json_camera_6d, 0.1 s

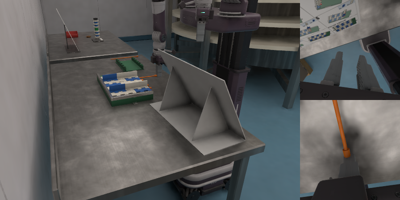R 51 -149 1389, 0 89 45, -38 -42 83, 0. L 215 -270 1017, 0 89 45, 13 -45 88, 30. Base. Camera 520, 0 -90 -44
{"right": {"position": [0.051, -0.149, 1.389], "rotation": [-0.926, 0.170, -0.338, -0.378, -0.416, 0.827], "gripper": 0.000}, "left": {"position": [0.215, -0.270, 1.017], "rotation": [-0.991, -0.059, 0.117, 0.131, -0.451, 0.883], "gripper": 0.030}, "base": [0.000, 0.000, 0.000]}

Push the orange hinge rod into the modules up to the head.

{"right": {"position": [0.038, -0.147, 1.383], "rotation": [-0.925, 0.170, -0.339, -0.379, -0.415, 0.827], "gripper": 0.000}, "left": {"position": [0.216, -0.270, 1.017], "rotation": [-0.991, -0.058, 0.118, 0.131, -0.451, 0.883], "gripper": 0.030}, "base": [0.000, 0.000, 0.000]}
